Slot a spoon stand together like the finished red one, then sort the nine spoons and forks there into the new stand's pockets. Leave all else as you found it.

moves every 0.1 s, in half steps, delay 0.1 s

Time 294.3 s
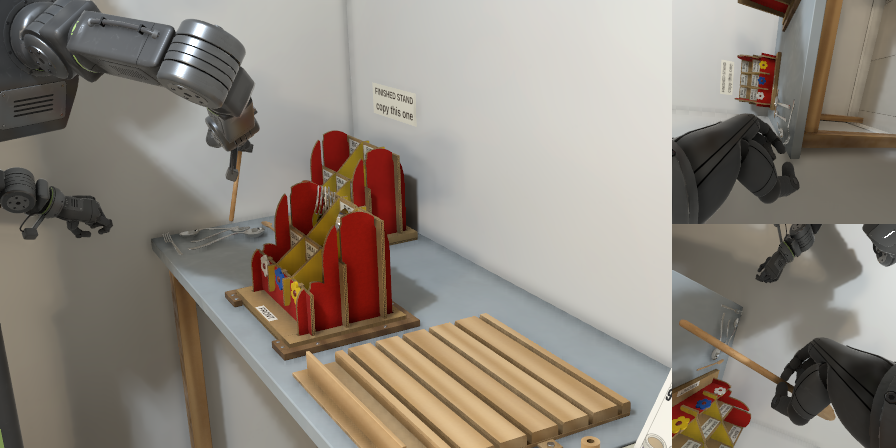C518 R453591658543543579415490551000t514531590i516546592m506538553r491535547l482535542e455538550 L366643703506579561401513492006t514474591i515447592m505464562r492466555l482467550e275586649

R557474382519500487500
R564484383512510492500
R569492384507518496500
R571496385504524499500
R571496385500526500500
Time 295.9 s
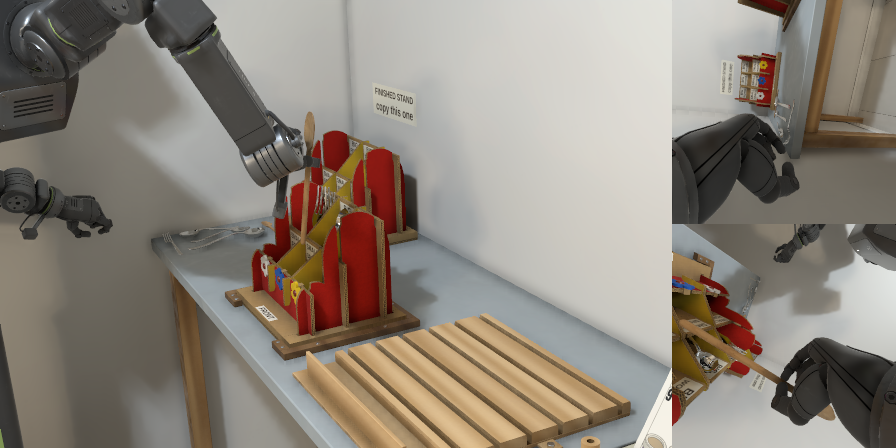C518 R486584599566530569431490571000t514531590i516546592m506538553r491535547l482535542e439508540 L366643703506579561401513492006t514474591i515447592m505464562r492466555l482467550e275586649

hold
hold
R499500503t502507497i502493495r500501500
R497500505
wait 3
R511500507502510499500
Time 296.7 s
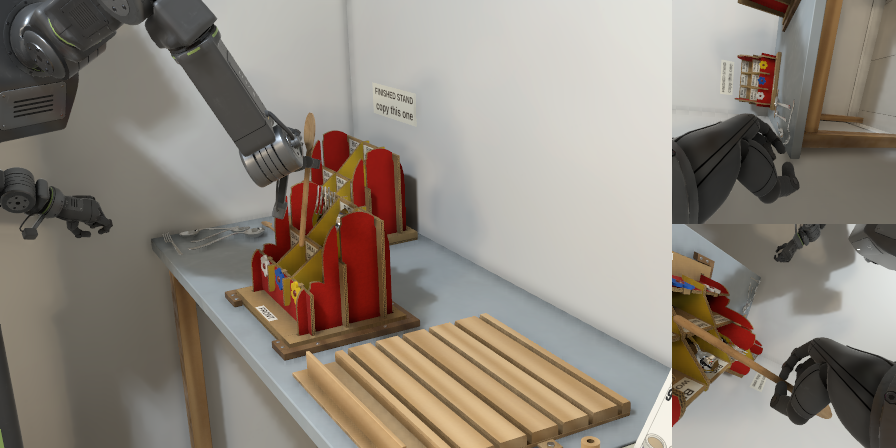C518 R486585600566530568431490571000t516531590i518546591m506538553r491536547l482535542e439508540 L366643703506579561401513492006t514474591i515447592m505464562r492466555l482467550e275586649

R522500509504518499500
R530500515504526499500
R534500514503528497500
R535500516505530496500
R535500516506528498500
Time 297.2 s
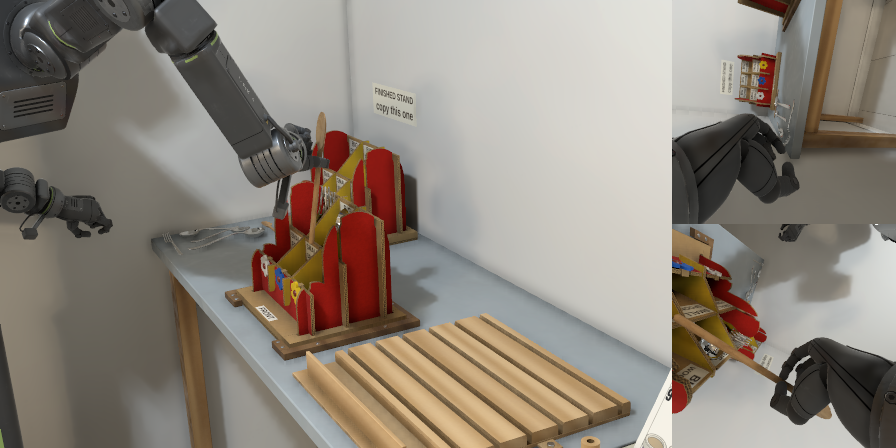C518 R491585601575528560441489580000t516531590i518546591m506538553r491536547l482535542e439510539 L366643703506579561401513492006t514474591i515447592m505464562r492466555l482467550e275586649

R535500516506530498500
R533504516506528498500
R527518518506526498500
R517536520503522497500
R503560520502514499500
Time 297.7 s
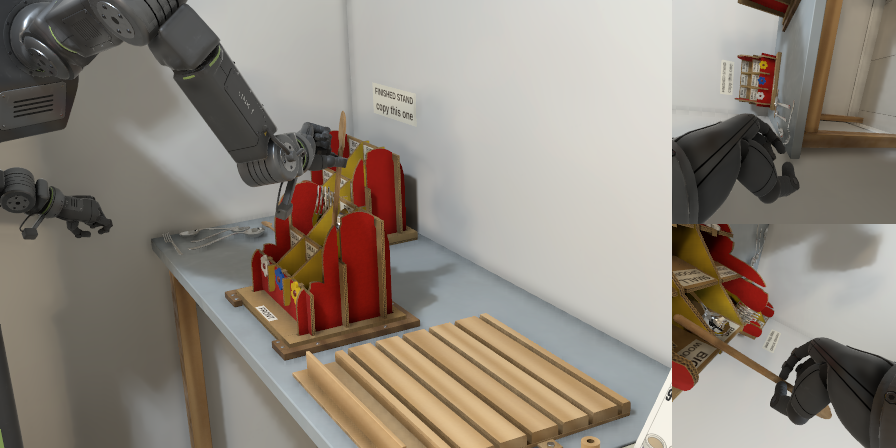C518 R500586604587524543459486590000t516531590i518546591m506538553r491536547l482535542e440515538 L366643703506579561401513492006t514474591i515447592m505464562r492466555l482467550e275586649

R490578520
R483590518500502500500
R484592516
R485590513
R489582510
